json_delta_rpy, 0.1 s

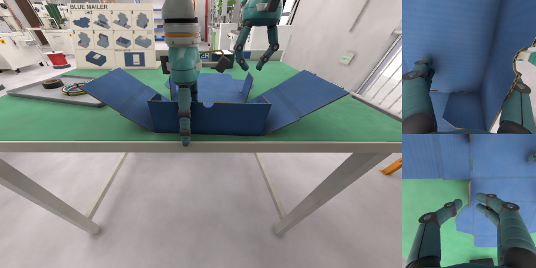R 615 -146 103, -10 0 -99, 2 100 0, 24, tips 0 -21 146, 12 20 147, -12 20 146. L 463 30 18, -2 -1 -100, -100 1 2, 126, tips 0 75 145, 12 -74 147, -12 -74 146. Base. Head 0 40. Camera 191 0 196, 77 0 -64, 0 -100 0

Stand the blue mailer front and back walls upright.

{"right": {"position": {"x": 0.1, "y": 0.1, "z": -7.6}, "grip": 0.14, "thumb": {"thumb_x": 0.0, "thumb_y": 2.7, "thumb_z": -1.0}, "index": {"index_x": 0.0, "index_y": -1.6, "index_z": -0.5}, "middle": {"middle_x": 0.0, "middle_y": -2.4, "middle_z": -1.3}}, "left": {"grip": 0.93}}
